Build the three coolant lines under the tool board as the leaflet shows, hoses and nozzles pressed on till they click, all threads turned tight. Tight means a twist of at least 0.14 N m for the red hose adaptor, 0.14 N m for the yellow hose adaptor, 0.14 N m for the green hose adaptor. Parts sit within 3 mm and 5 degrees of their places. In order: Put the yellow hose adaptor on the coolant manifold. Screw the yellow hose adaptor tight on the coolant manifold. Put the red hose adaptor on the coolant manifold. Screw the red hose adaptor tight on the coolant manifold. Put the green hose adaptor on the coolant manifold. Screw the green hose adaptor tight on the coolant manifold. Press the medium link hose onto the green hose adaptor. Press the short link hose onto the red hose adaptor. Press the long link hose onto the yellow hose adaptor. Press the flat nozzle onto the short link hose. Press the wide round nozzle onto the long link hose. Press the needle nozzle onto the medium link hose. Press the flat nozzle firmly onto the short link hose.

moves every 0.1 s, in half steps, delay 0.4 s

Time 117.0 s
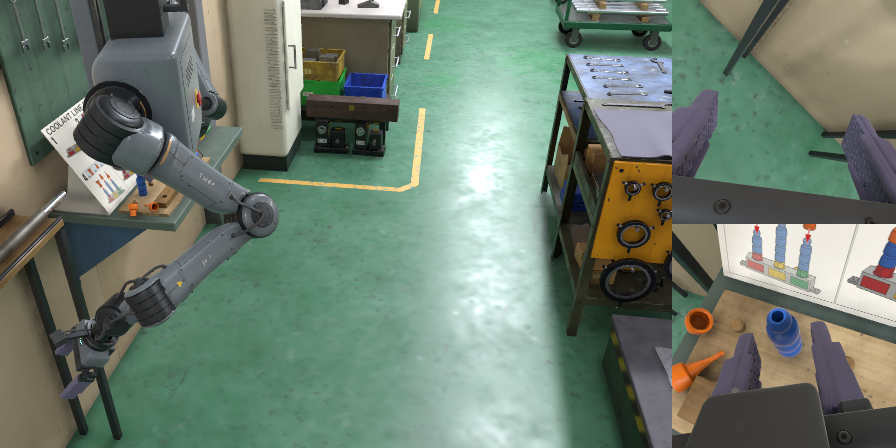C533 R350731681429565473465500594041e373627734 L353747490433574500465468588094e451682542

R486530493
R482538492
R482536494
R486530495
R491520496
R496510499
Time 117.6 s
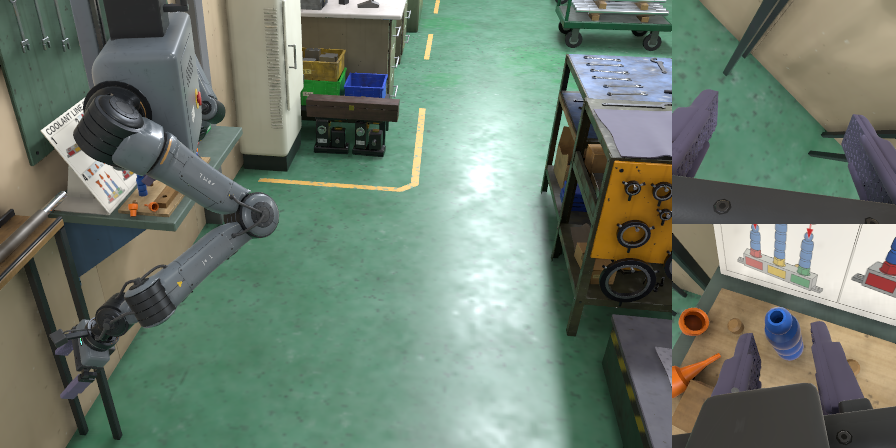C533 R348735680429565473465500594041e372631734 L353747490433574500465468588094e451682542

R498504499
hold
hold
R500500500500498500460
hold
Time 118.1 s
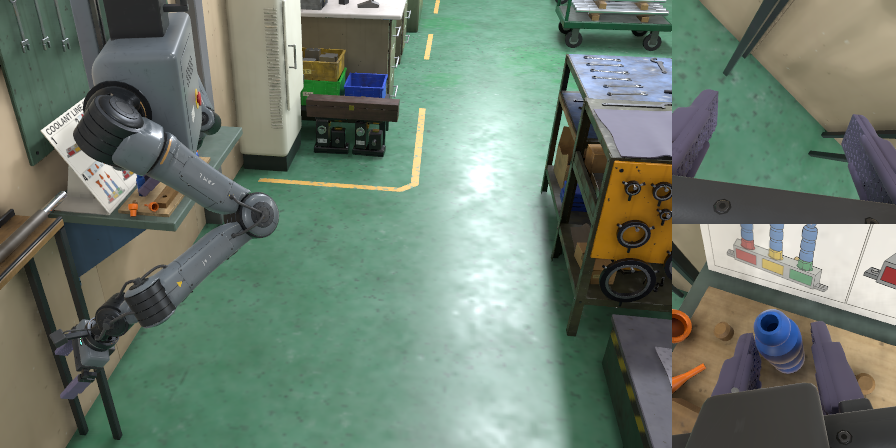C533 R345742679429565473465500594041e372637733 L353747490433574500465468588094e451682542

hold
hold
hold
hold
R500498500
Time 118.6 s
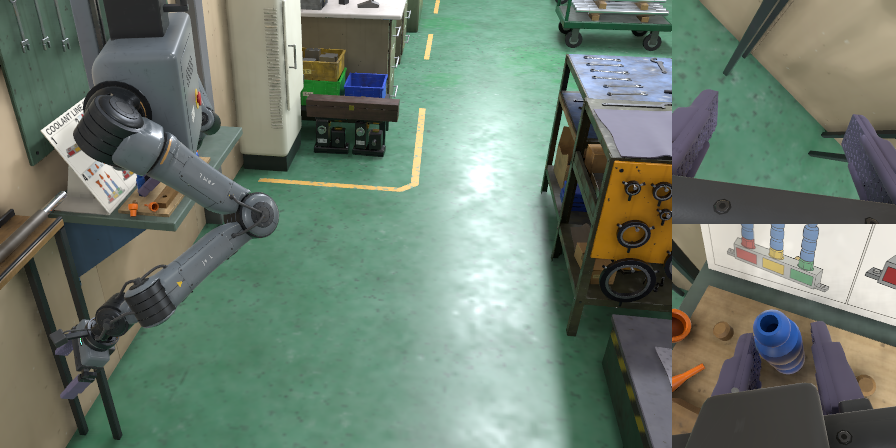C533 R345742679429565473464500593041e372637733 L353747490433574500465468588094e451682542

R500492500
R500480500
R500462500
R500450502
R500454502
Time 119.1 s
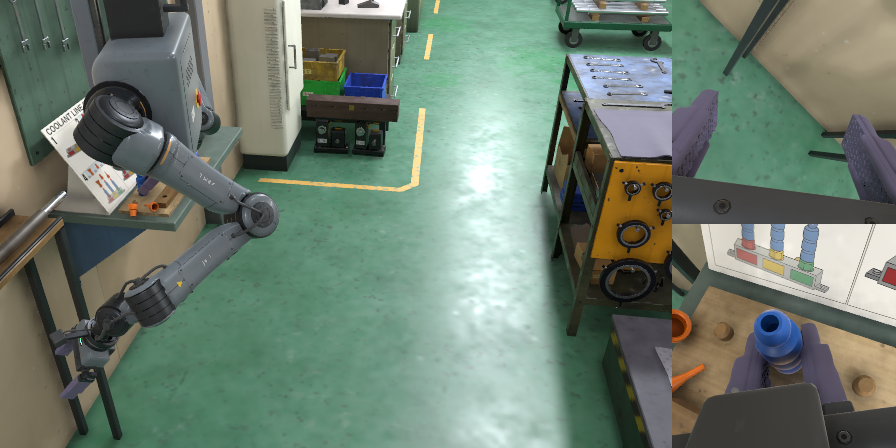C533 R345742679429565473464500593027e372636733 L353747490433574500465468588094e451682542

R500464500
R500482498
R500496500
hold
hold
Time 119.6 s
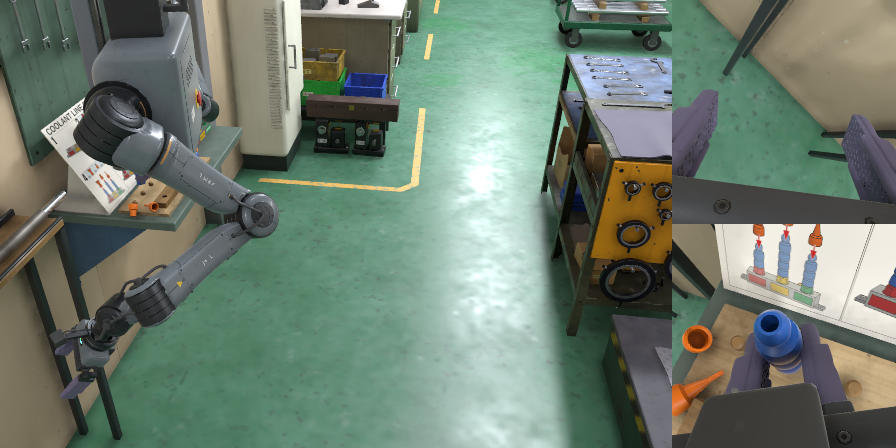C533 R345731679429565473464500593027e372627734 L353747490433574500465468588094e451682542

R503496514500506498500
R505490530499512496500
R509484555501518494500
R515478579502526491500
R518474601502534489500
R521474612499540488500
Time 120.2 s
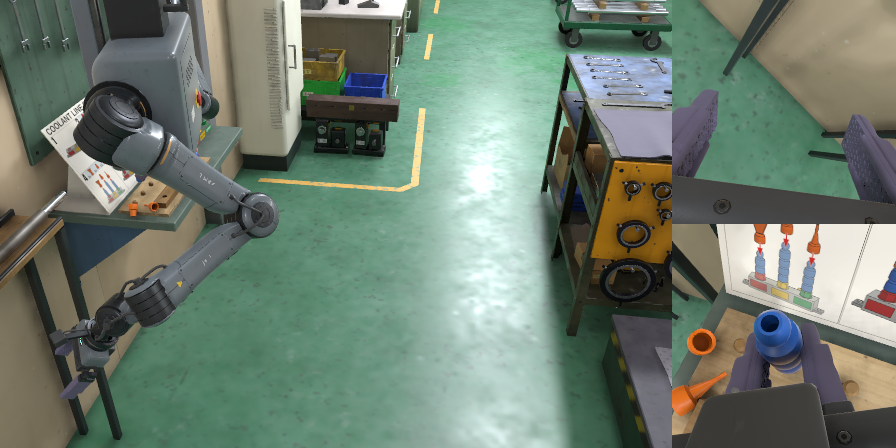C533 R345729680429565474466501594027e372624734 L353747490433574500465468588094e451682542

R523476620500544490500
R524478622502544491500e505446488
R526482621502544491500
R526486621502544493500
R526488621503546497500
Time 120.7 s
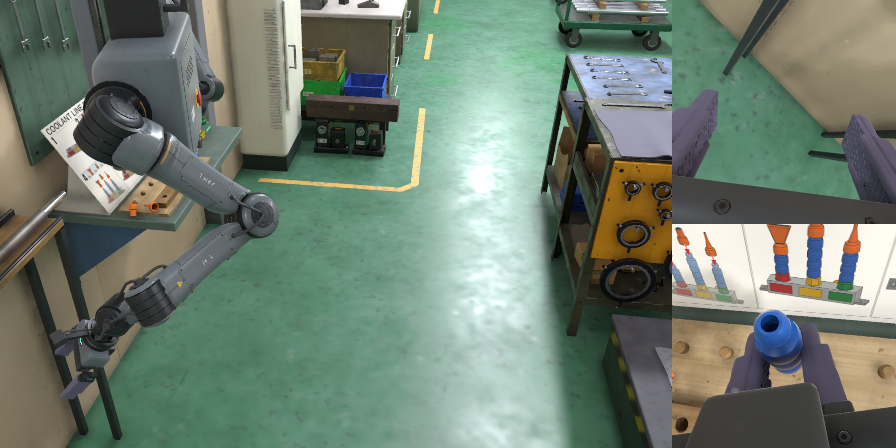C533 R350723704431572493493503600027e372610733 L353747490433574500465468588094e451682542

R524490624506546499500
R526494623506546499500
R526498621506546501500
R526502621507546502500
R527504621507546504500
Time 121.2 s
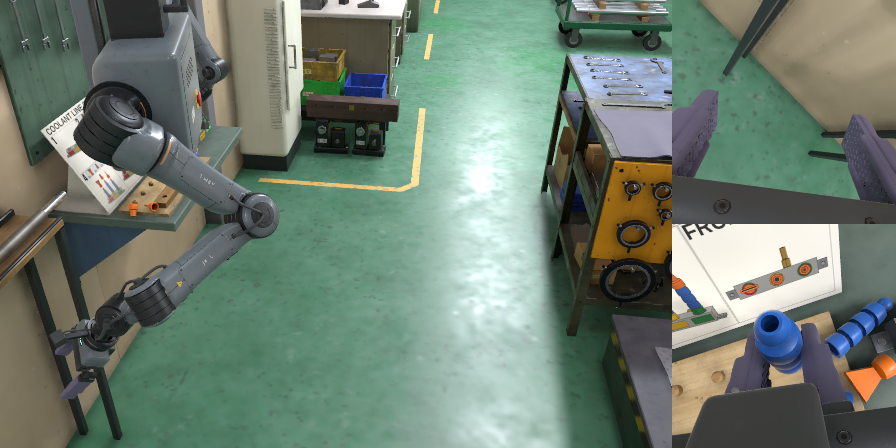C533 R357718738439576523536500593027e372598730 L353747490433574500465468588094e451682542

R527508621508544506500
R527512621510544508500
R525518611510540508500
R522522598510536508500
R518526572508528506500
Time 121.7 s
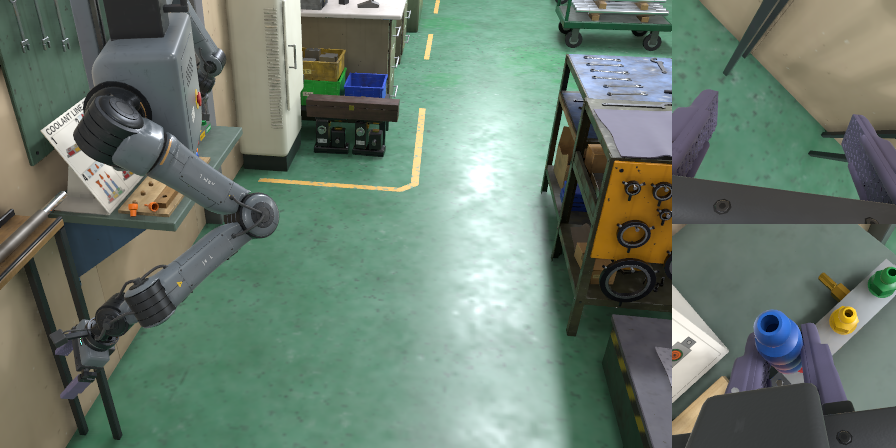C533 R364718772454573551572497569027e373596730 L353747490433574500465468588094e451682542

R511528547505518503500
R506524523502510501500
R504518507
R502510500
R500504498
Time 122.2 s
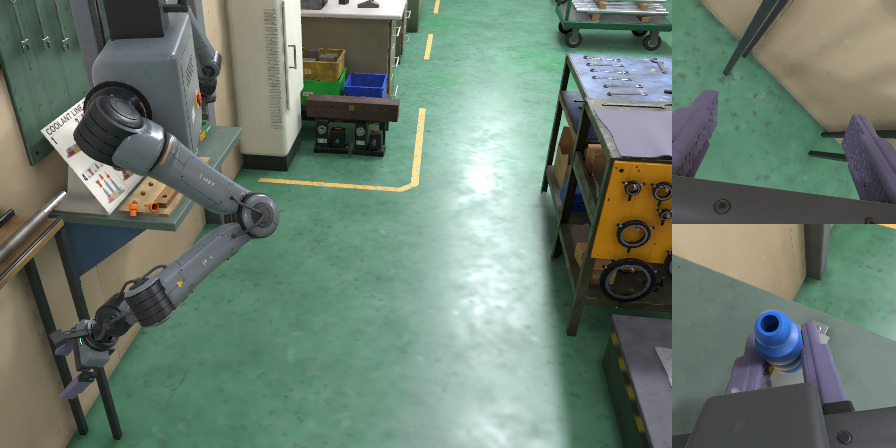C533 R370722801470564570592500540027e375605732 L353747490433574500465468588094e451682542

hold
hold
R498504500
R498508500500500498500
R498514500
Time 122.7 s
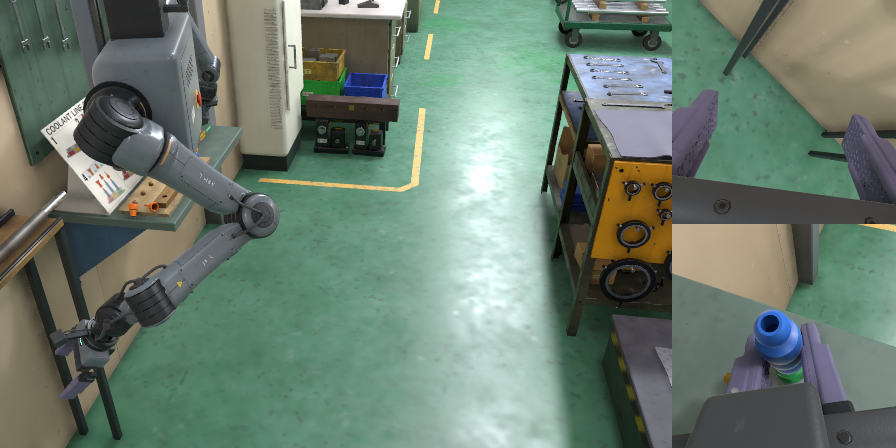C533 R371726804472563572593500536027e375610733 L353747490433574500465468588094e451682542

R498518500
R500520498
R500518498
R500512500
R500508500
R500504500498500499500
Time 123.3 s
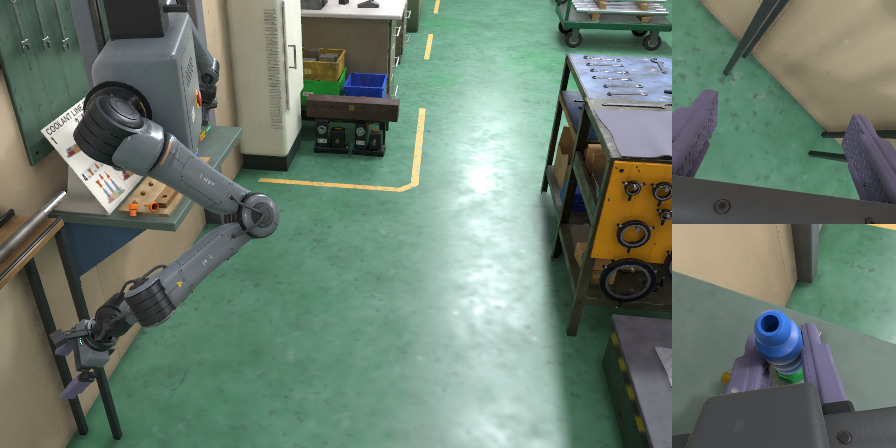C533 R371729804473564572593499536027e374612733 L353747490433574500465468588094e451682542

hold
hold
R499510496
R499516494498500499500
R498522492496502499500
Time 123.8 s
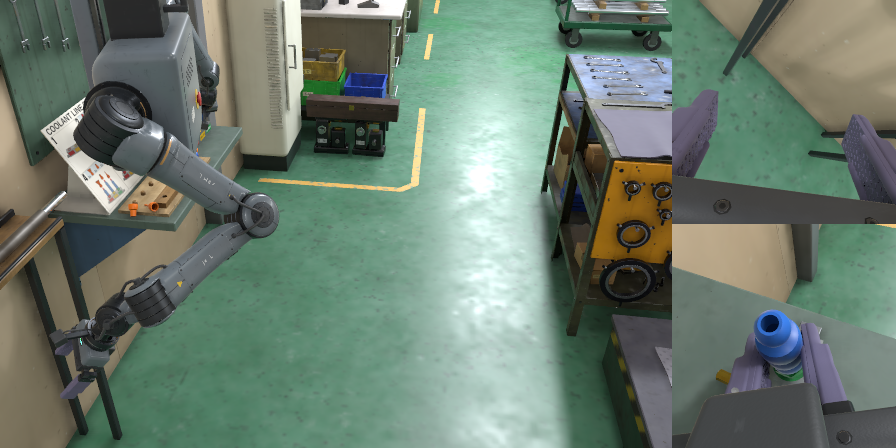C533 R371732804473564572593499536027e374614734 L353747490433574500465468588094e451682542

R497528488494502499500
R499532486
R497532486491502498500
R497534486
hold
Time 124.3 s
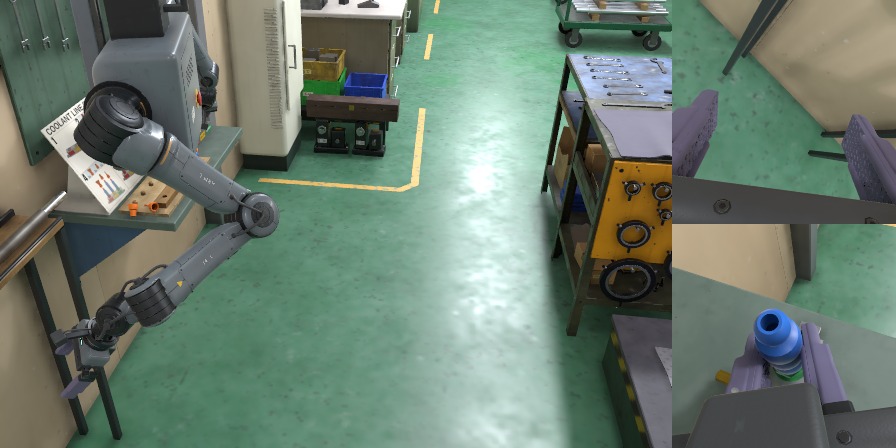C533 R371732804474564572594499535027e374614734 L353747491433574500465468588094e451682542

R497532486
hold
R497528488493500498500
R499514494498502499500
R500500500501504498500
R500496502
hold
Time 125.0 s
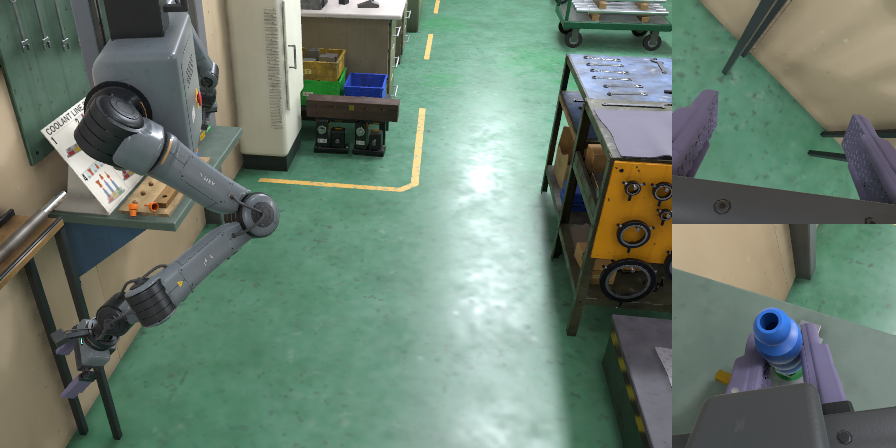C533 R371732804474564572594500534026e374615734 L353747491433574500465468588094e451682542

hold
hold
R500496502502504500513
hold
hold
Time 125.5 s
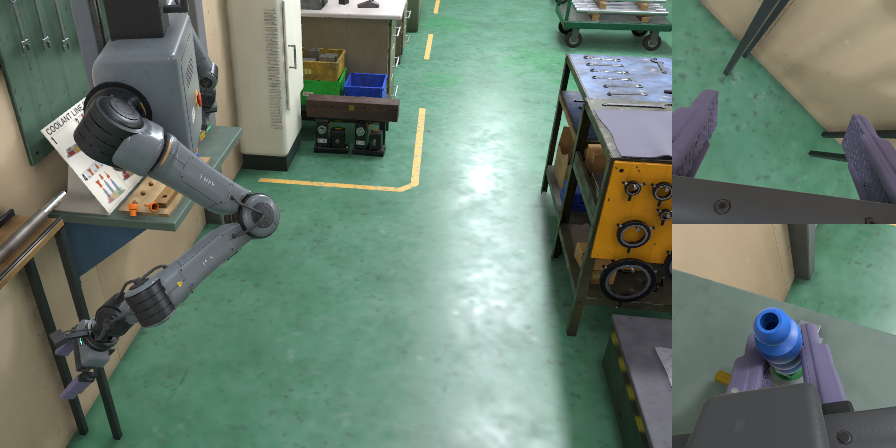C533 R371732804474564572594499534026e374614734 L353747490433574500465468588094e451682542

R500496502
hold
hold
R501500496
R502494493
R503482487
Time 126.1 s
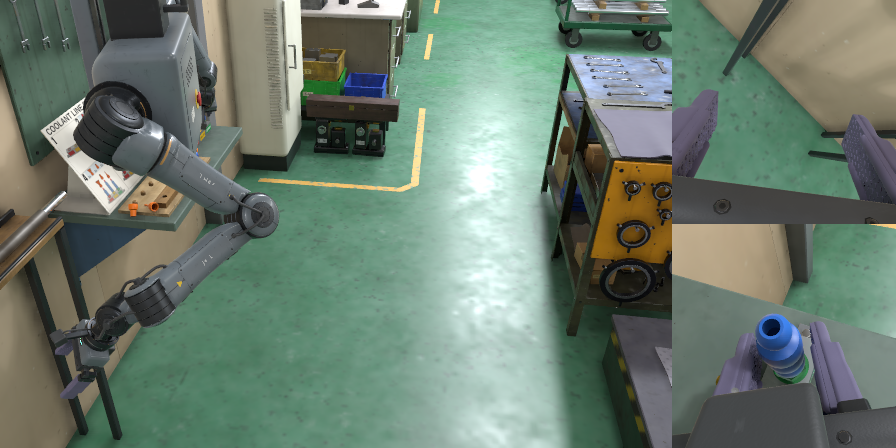C533 R371731805476563573595499532039e374614734 L353747490433574500465468588094e451682542

R507470480
R507456471501496494500
R507446463503490485500
R505442453503482470500
R503446444505474452500
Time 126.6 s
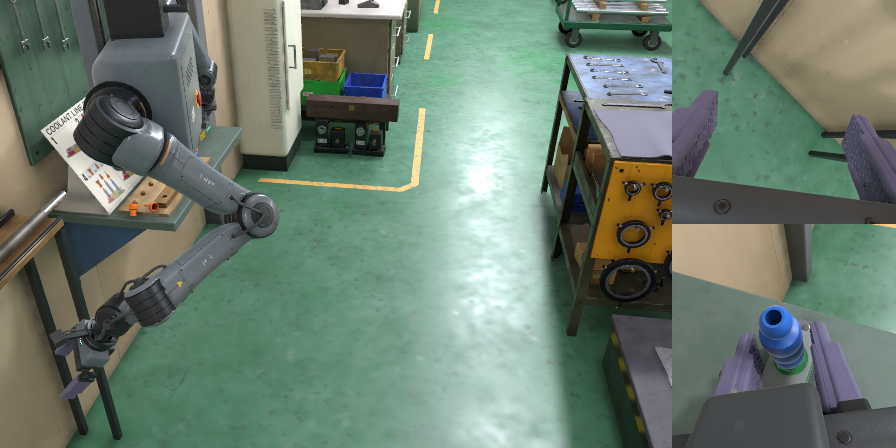C533 R372729802476563573595499532039e375611733 L353747490433574500465468588094e451682542

R500458434507464436500
R498472426506456424500
R498484422503452419500
R498494422499450420500e454470478
R500504424495448419500
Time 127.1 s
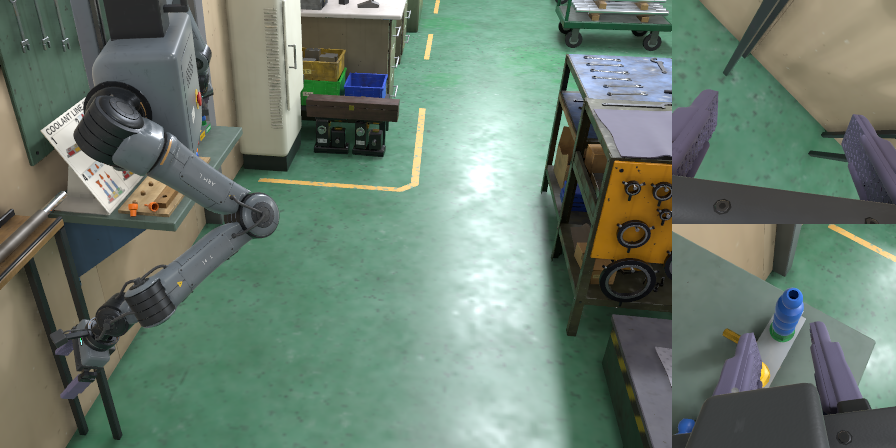C533 R373714789483567572583471547039e375593728 L353747490433574500465468588094e451682542

R499514422490448418500
R499522422489448420500
R499532422485448423500
R499542422479448423500
R501550421475446424500
